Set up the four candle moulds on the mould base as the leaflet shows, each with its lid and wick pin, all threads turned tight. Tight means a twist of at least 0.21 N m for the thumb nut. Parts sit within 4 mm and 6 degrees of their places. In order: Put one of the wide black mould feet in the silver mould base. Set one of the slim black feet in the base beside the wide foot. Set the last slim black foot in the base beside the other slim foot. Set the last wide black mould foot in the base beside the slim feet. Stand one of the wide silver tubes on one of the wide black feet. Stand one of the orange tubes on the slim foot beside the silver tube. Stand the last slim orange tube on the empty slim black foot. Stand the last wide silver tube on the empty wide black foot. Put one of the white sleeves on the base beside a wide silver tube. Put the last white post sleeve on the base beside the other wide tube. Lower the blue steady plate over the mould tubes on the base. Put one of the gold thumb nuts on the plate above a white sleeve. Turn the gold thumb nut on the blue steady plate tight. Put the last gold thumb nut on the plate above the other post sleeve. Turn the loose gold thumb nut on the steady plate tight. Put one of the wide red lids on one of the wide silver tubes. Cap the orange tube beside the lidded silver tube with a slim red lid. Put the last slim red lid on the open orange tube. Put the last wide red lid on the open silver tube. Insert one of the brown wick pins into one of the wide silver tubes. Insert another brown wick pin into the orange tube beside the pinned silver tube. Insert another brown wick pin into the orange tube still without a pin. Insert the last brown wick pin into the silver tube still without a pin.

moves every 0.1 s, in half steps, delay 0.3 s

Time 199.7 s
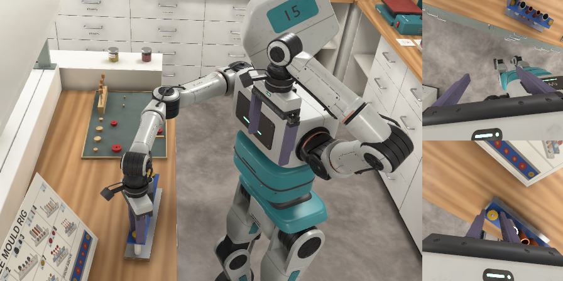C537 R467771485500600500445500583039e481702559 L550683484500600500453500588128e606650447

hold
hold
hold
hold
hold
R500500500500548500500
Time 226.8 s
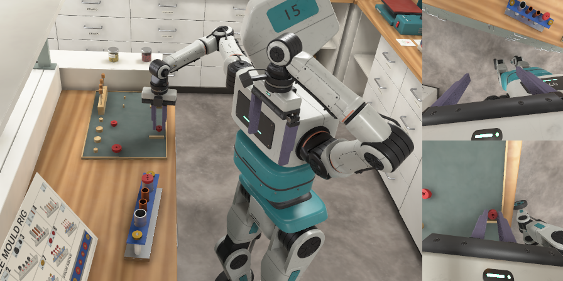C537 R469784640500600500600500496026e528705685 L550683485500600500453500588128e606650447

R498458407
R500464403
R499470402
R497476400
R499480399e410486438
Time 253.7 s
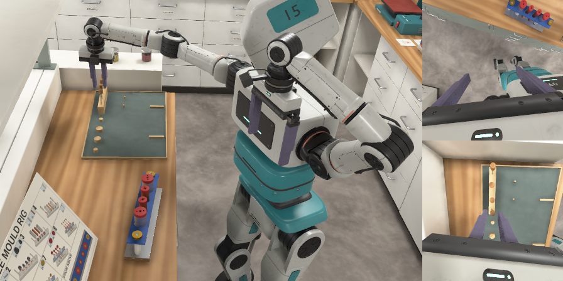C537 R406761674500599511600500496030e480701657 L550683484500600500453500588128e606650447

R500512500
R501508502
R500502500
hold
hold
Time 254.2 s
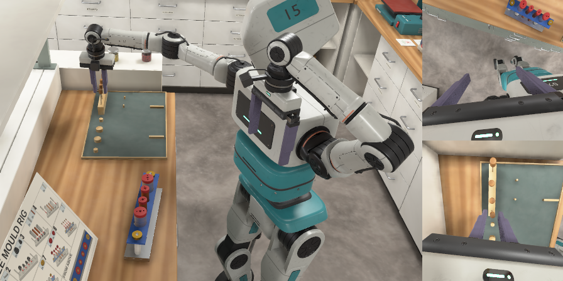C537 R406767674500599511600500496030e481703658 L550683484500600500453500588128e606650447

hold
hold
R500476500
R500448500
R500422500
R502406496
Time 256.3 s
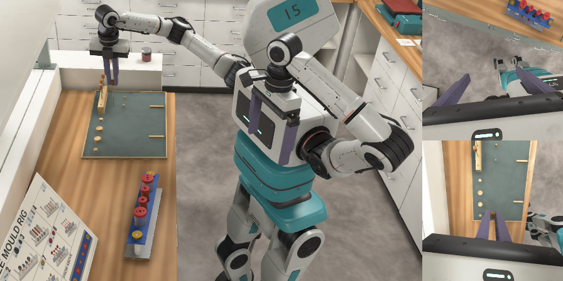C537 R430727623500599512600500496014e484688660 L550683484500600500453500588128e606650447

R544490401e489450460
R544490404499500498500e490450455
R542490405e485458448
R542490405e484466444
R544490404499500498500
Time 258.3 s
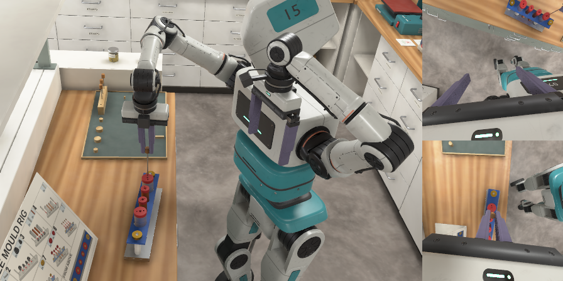C537 R469734538501599512600499496014e473666605 L550683485500600500453500588128e606650447

R498512501
R498514501
R500510500
R500510500
R500510500
R500506500
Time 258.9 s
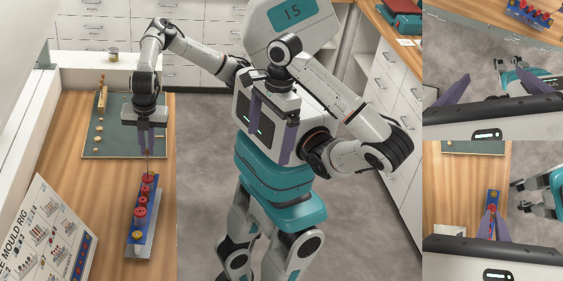C537 R469736538502599513600499496014e473667604 L550683484500600500453500588128e606650447

hold
hold
R500526500
R500554500
R500564500
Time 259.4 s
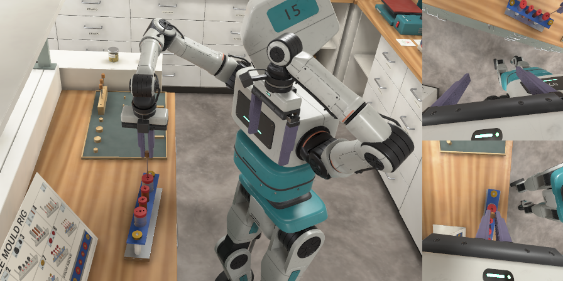C537 R469737538502599512600499496014e472667604 L550683484500600500453500588128e606650447

R500560500e492518499
R500558500
R500558500
R500542500
R500522500
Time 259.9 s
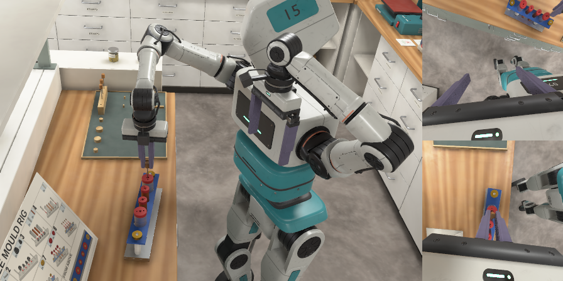C537 R469750538502599513600499496014e470672604 L550683484500600500453500588128e606650447

R500508500
hold
hold
R500500500500500500516
hold
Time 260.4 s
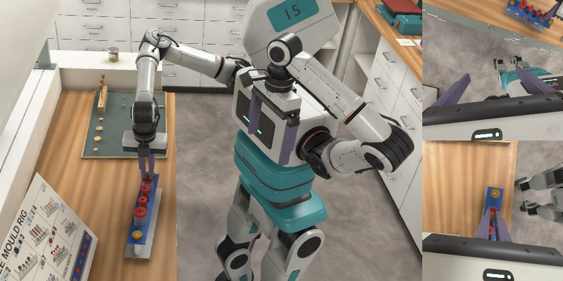C537 R469760538502599513600499496014e468676603 L550683484500600500453500588128e606650447

hold
hold
hold
hold
hold
hold
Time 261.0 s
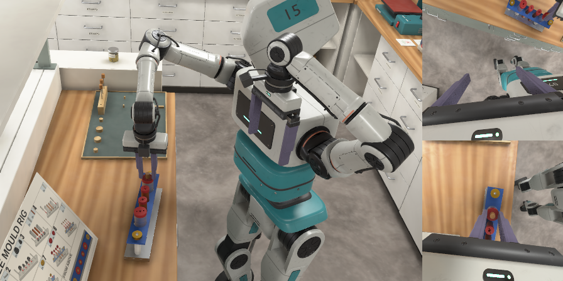C537 R469760538502599512600499496030e468676603 L550683484500600500453500588128e606650447

R500476503
R496456511
R485456535
R471468564500498500500
R463480583502498499500e506496579
R461490592502498499500e509502582
R459494596503496500500e513508584
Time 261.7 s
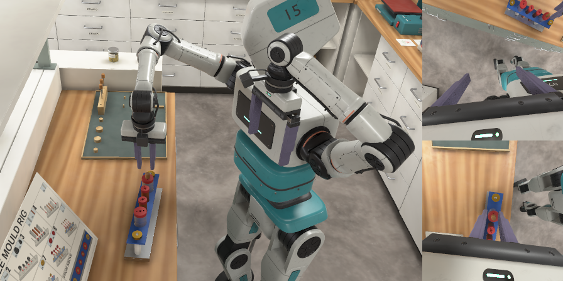C537 R467752543501599512600499496030e469673607 L550683484500600500453500588128e606650447

R457496598
R459498596503498500500
R459500596503496500500
R459500596503496500500
R459500596503496500500e526518561
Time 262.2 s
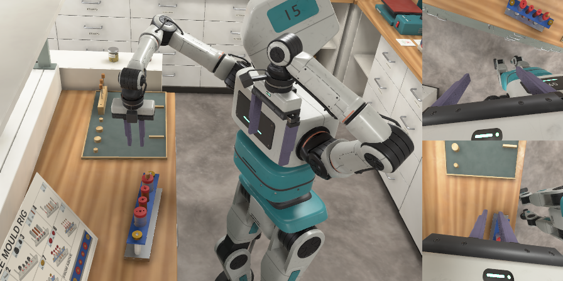C537 R455749569501599513600499499030e472675631 L550683484500600500453500588128e606650447

R459502596506496501500
R459500596
R457502598503496500500
R457502598503496500500
R459500596504496502500
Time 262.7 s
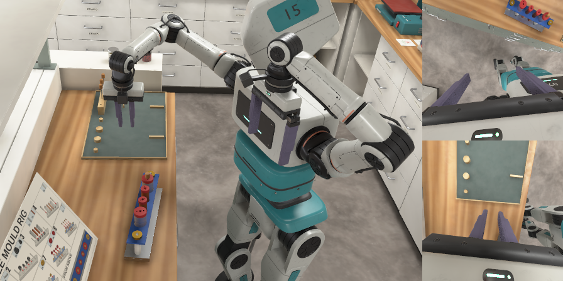C537 R444749595501599515600499503030e478681650 L550683485500600500453500588128e606650447

R458500595504496502500
R458500595504496502500e524510527
R458500595e519510521
R458500595503496500500e512516516
R457502598503496500500e509512511
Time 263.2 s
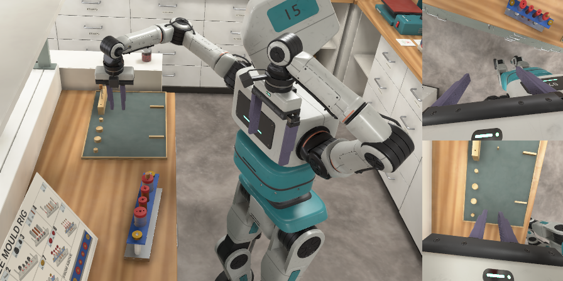C537 R432750622500599517600499506030e486689662 L550683484500600500453500588128e606650447

R457502598504496502500e510506510
R458500595504496502500
R458502595
R456506596502496503500
R458512595502496503500
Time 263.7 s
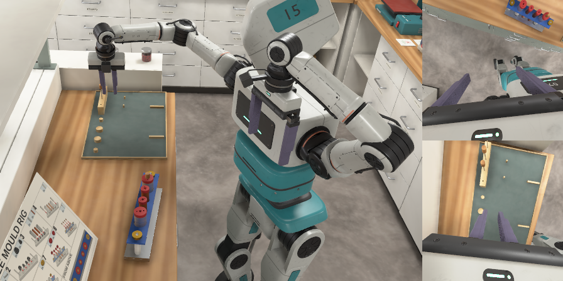C537 R420750649499598519600499510030e489692666 L550683485500600500453500588128e606650447

R458516592504498502500
R461522582504498502500
R467530567
R475534545502498503500
R485532522
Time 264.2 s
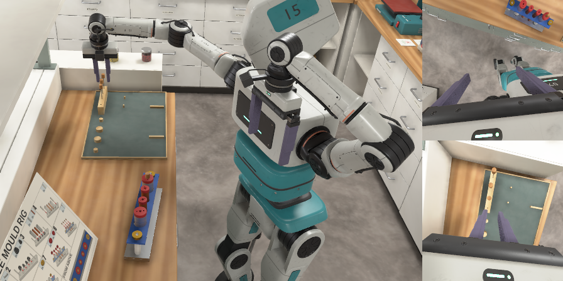C537 R409753675499598520599499512030e486692663 L550683485500600500453500588128e606650447

R492520509501498502500
hold
hold
hold
R499516498
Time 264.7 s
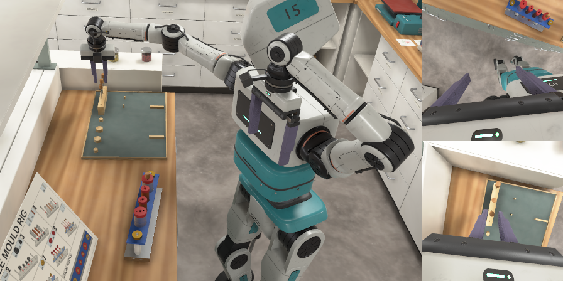C537 R405760684497598521599500514030e481694657 L550683484500600500453500588128e606650447

R499532498
R500532500
R500524500500500500470
R502514499
R500506500
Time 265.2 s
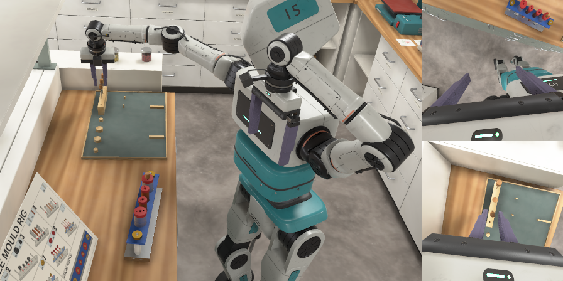C537 R405764684497598521599500514030e480695657 L550683484500600500453500588128e606650447

R500502500
hold
hold
hold
hold
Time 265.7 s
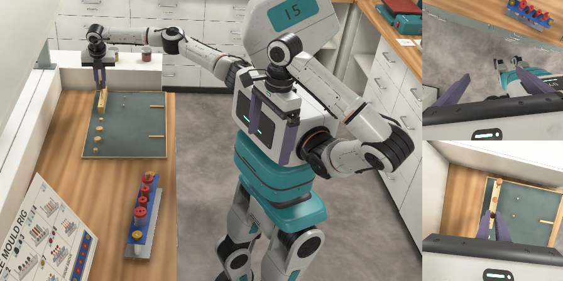C537 R405767684497598521599500514013e481697657 L550683484500600500453500588128e606650447

R500474500
R499446498
R500420500
R502406496
R511408479
R518420455502502499500
R528446432
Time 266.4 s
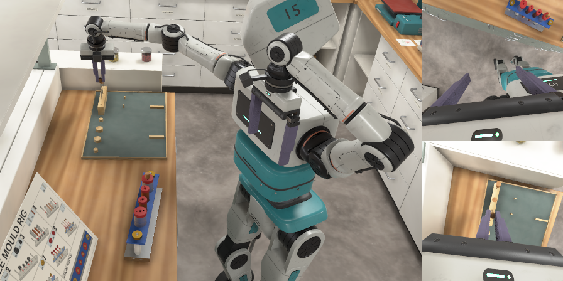C537 R405757683497598521599500514013e481693657 L550683484500600500453500588128e606650447

R533468413499504498500
R540484405
R541490401499504498500
R540492399e507494505
R539492398496504498500
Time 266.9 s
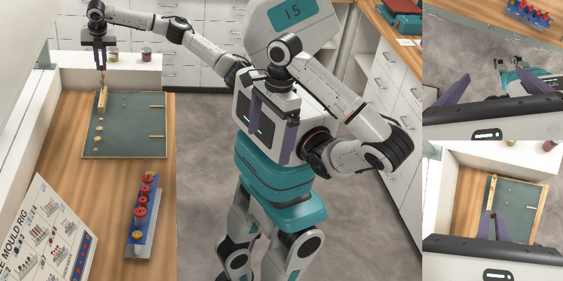C537 R410738669497598521599500512013e485688661 L550683484500600500453500588128e606650447

R539492398
R540494399499504498500
R540492399499504498500
R541492397
R541492397496504498500e482474471
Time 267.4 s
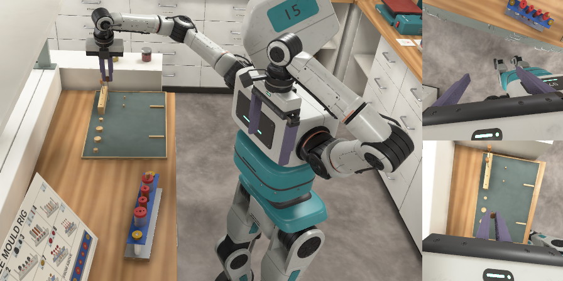C537 R421735642497598521600501509013e487687663 L550683484500600500453500588128e606650447

R539494398e480470465
R539492401499504498500e478472459
R540492399499504498500e477474455
R540490399497504500500e477472449
R539490401497504500500e479470445
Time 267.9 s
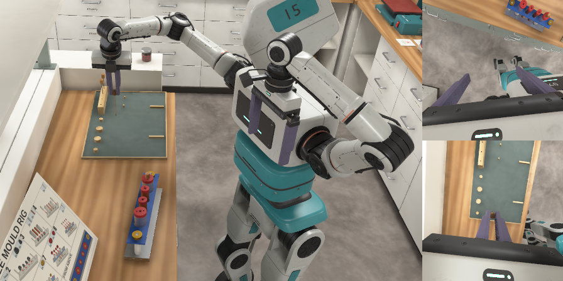C537 R432732615498598521600501506013e483681656 L550683485500600500453500588128e606650447

R539490401
R539490401499502498500
R539490401499504498500
R539490401497504500500
R539492401e490472423
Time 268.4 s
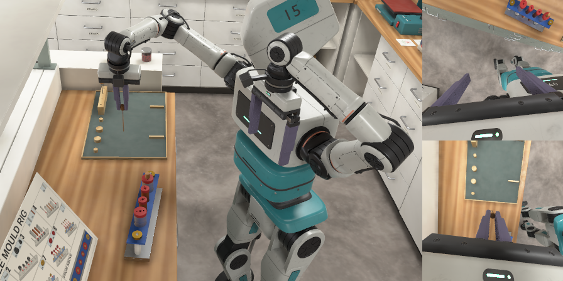C537 R444729587499598520600501503013e477673641 L550683485500600500453500588128e606650447

R537492402498504501500
R539492401
R539494401499502498500
R537498402499502498500
R537504402498502501500
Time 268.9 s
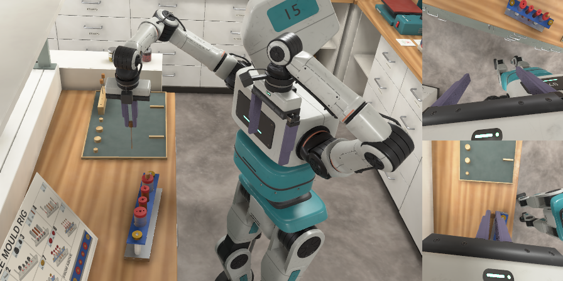C537 R455727560500598520600501499013e473666619 L550683485500600500453500588128e606650447

R536514410498502501500e515496419
R530524422
R519530449
R510532471497502500500
R504520489
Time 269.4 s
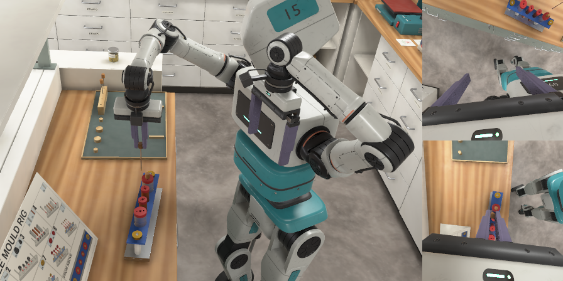C537 R465728533500598520600500497013e475665594 L550683484500600500453500588128e606650447

hold
hold
R498504501
R498510501
R498514501
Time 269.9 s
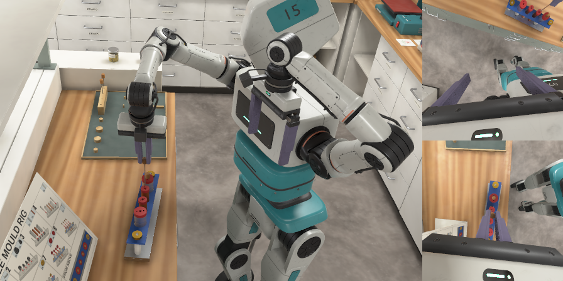C537 R468733525501598519600500496013e476667587 L550683485500600500453500588128e606650447

R500512500
R500512500
R500510500
R500506500
hold
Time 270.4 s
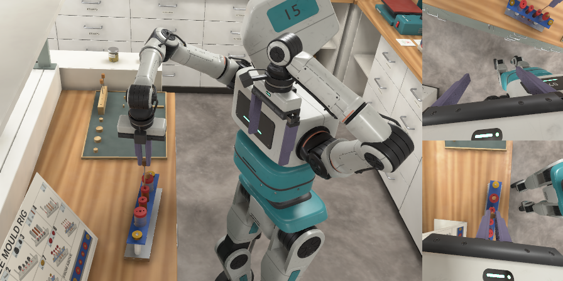C537 R468736525501598519600500496013e475668587 L550683484500600500453500588128e606650447

hold
R500526500
R500552500
R500562500
R500560500
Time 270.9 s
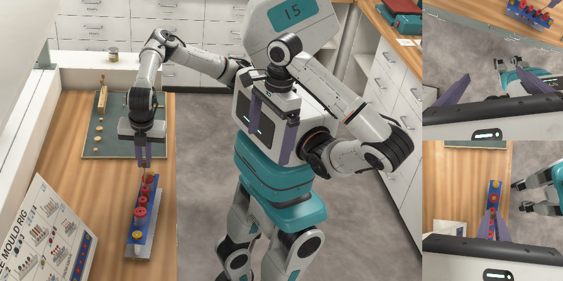C537 R468737525501598519600500496013e475669587 L550683484500600500453500588128e606650447

R500560500
R499558498
R500542500
R500522500
R500508500
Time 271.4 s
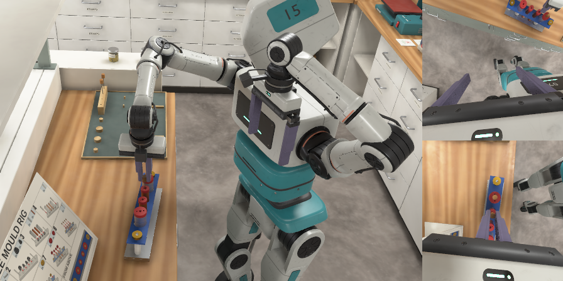C537 R468753525501598519600500496013e472675587 L550683484500600500453500588128e606650447

hold
hold
R500500500502500499517
hold
hold
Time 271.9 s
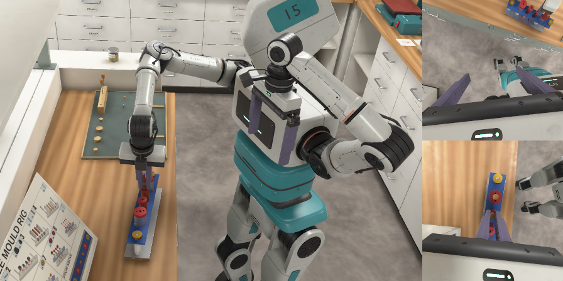C537 R468759525501598519600500496013e471678586 L550683484500600500453500588128e606650447

hold
hold
hold
R500474503
R497448510500498500500
R487440536e503466539
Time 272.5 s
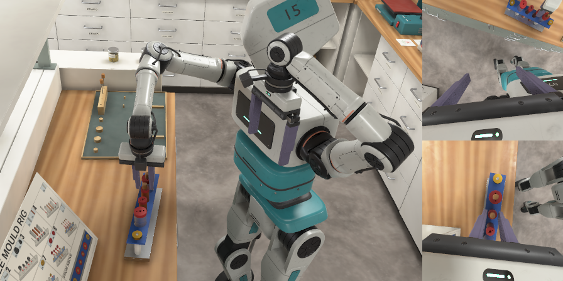C537 R468759525501598520600500496030e471679586 L550683484500600500453500588128e606650447

R475450565500496500500e498468562
R467464587502496499500
R463480598502496499500
R461490602503494500500
R461496605504494499500
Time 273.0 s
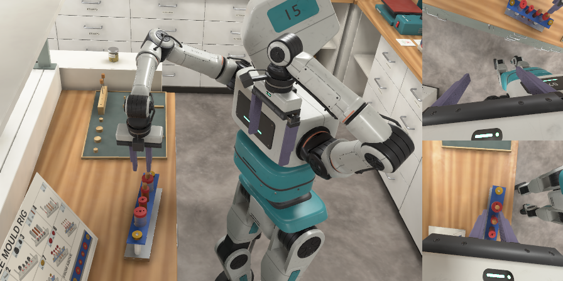C537 R465747535500598519600500498030e471672594 L550683484500600500453500588128e606650447

R461500605504494499500e505506587
R461502605503494500500e511508585
R462502604503494500500e515514583
R462504604504494499500e516520579
R459504603506494501500e521520575
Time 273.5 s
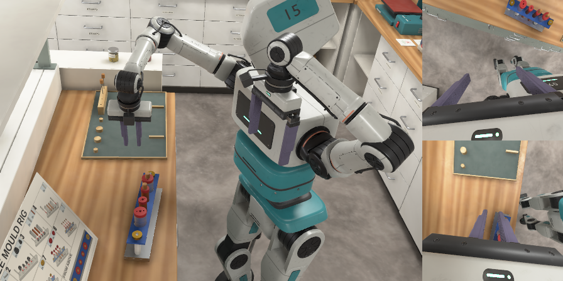C537 R453745564500598521600499504030e470673620 L550683484500600500453500588128e606650447

R459504603504494502500e526524574
R461504605503494500500e528522567
R461504605503492500500e528524562
R459504603504492502500
R459502603506494501500
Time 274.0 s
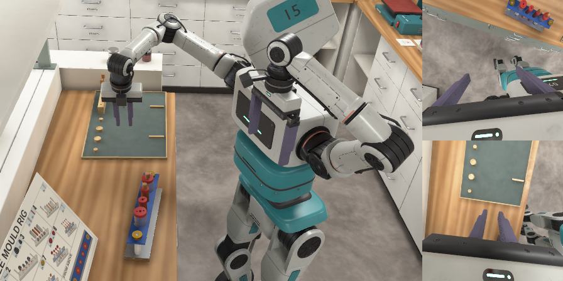C537 R442746593498597523600500510030e476678643 L550683484500600500453500588128e606650447

R462504604506494501500
R462504604504492502500
R461504605504492502500
R459502603503494500500
R459502603503494500500
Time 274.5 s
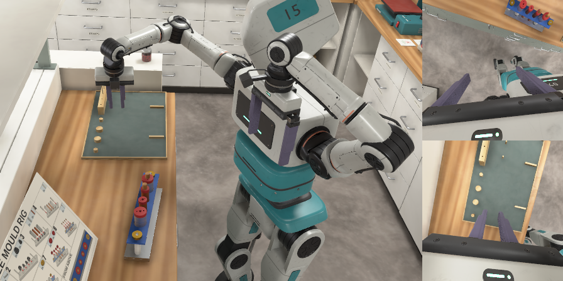C537 R431747622496597526599499516030e484686658 L550683484500600500453500588128e606650447

R459504603504492502500
R459504603504492502500e517508515
R459504603504494502500e508500507
R458504602504494502500
R458506602504494502500
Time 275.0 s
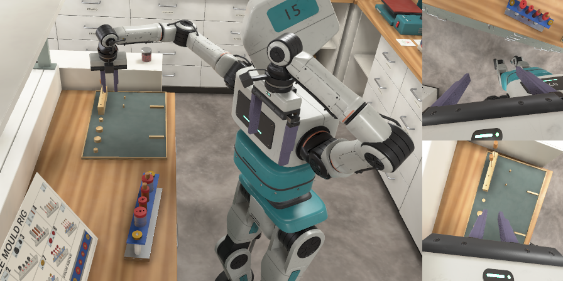C537 R420748650494596527597499523030e490693666 L550683484500600500453500588128e606650447

R458512602502494503500
R459518599502496503500
R462524591504496502500
R467530577504496502500
R474536551
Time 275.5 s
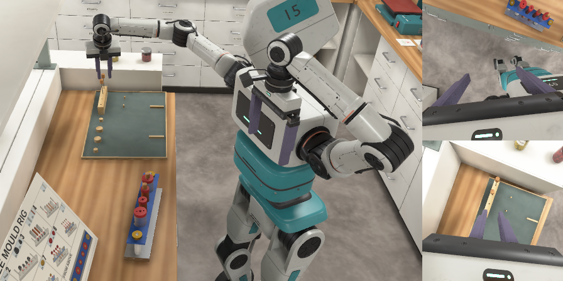C537 R408752682492596528596499528030e488693665 L550683485500600500453500588128e606650447

R483534526502498503500
R490520510
R496506501
hold
hold
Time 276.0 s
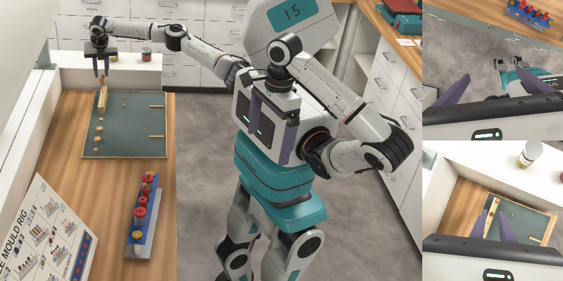C537 R403760695491595530595499530030e483694660 L550683484500600500453500588128e606650447

R500516500
R500532500
R500532500
R499524498500500500470
R499514498
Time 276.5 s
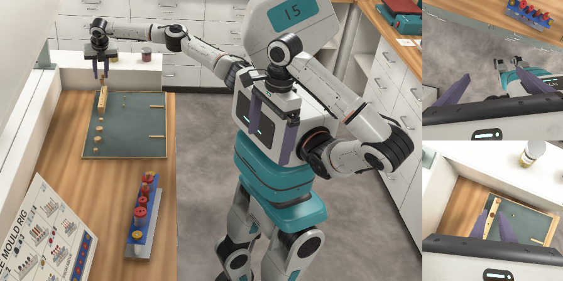C537 R403762695491595530595500530030e483695660 L550683484500600500453500588128e606650447

R500506500
hold
hold
hold
hold
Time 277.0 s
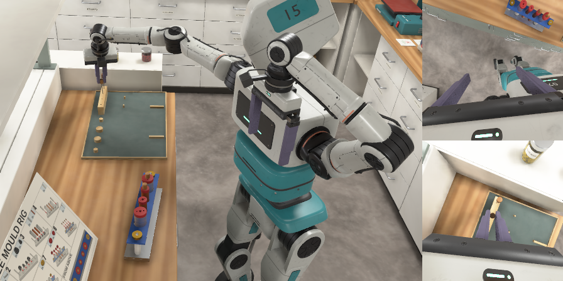C537 R403767695491595530595500530014e483697660 L550683484500600500453500588128e606650447

R499474498
R499446498
R499420498
R502406496
R508404478500502500500
R516414456500504500500
R523432433500506500500
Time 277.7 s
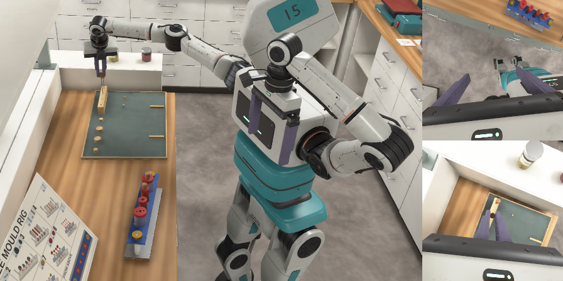C537 R403756694491595530595500530014e483694660 L550683484500600500453500588128e606650447

R531450417499506498500
R534466407499506498500
R534478401499506498500
R535486399499506498500
R537492399498508497500e499488496
